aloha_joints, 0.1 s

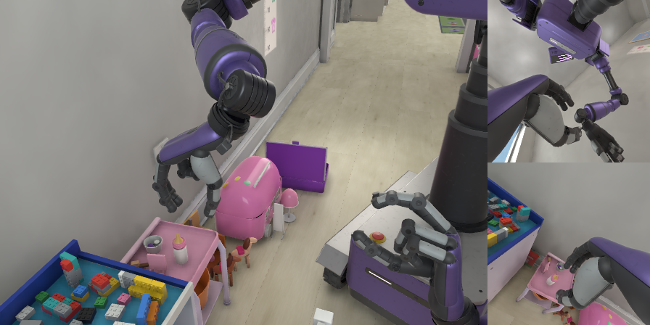R joints 68 45 -83 108 33 -106 129, 721 -414 492, 1 0 -100, 40 -92 1, 71, tips 26 33 217, 41 130 219, 11 130 219, -17 71 116, -37 69 104. L joints 28 15 -68 55 8 96 4, 504 -42 519, 35 -89 30, 32 -19 -93, 71, tips 26 -33 217, 42 -130 220, 11 -130 219, -17 -71 115, -37 -68 105. Torso joints 244. Camera 1165 252 1078, -59 -62 -51, -71 70 -4
[0.491, 0.257, -1.178, 0.960, 0.141, 1.681, 0.069, 0.42, 0.026, -0.033, 0.217, 0.042, -0.130, 0.220, 0.011, -0.130, 0.219, -0.017, -0.071, 0.115, -0.037, -0.068, 0.105, 1.191, 0.778, -1.441, 1.884, 0.583, -1.847, 2.245, 0.42, 0.026, 0.033, 0.217, 0.041, 0.130, 0.219, 0.011, 0.130, 0.219, -0.017, 0.071, 0.116, -0.037, 0.069, 0.104, 0.244]

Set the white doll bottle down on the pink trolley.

[0.491, 0.258, -1.178, 0.962, 0.141, 1.679, 0.069, 0.42, 0.027, -0.032, 0.217, 0.042, -0.130, 0.220, 0.011, -0.131, 0.219, -0.017, -0.071, 0.115, -0.037, -0.068, 0.104, 1.194, 0.776, -1.437, 1.882, 0.594, -1.851, 2.237, 0.42, 0.026, 0.033, 0.217, 0.041, 0.130, 0.219, 0.011, 0.130, 0.219, -0.017, 0.071, 0.115, -0.037, 0.069, 0.104, 0.244]
